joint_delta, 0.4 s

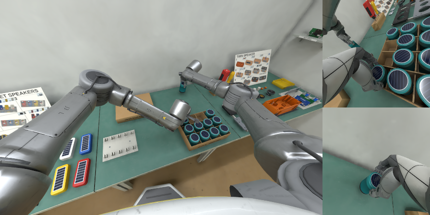R joints 62 38 -60 58 49 -52 42, 869 -304 101, 0 0 -100, 100 -7 0, 49, tips 13 16 134, 26 81 136, 7 82 136, -11 43 66. L joints 86 12 -103 102 35 -60 98, 518 -213 84, 0 0 -100, -82 57 0, 53, tips 13 -14 134, 26 -83 136, 6 -83 136, -12 -47 60. Torso joints 734. Base. Camera 137 -12 651, 66 -9 -74, -14 -99 0

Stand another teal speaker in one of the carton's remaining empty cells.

R449652533764562465435485t501518497i499491499m500490498r500501496 L531523527507547500475510t499506500i500492500m500492500r500501503 B500500500
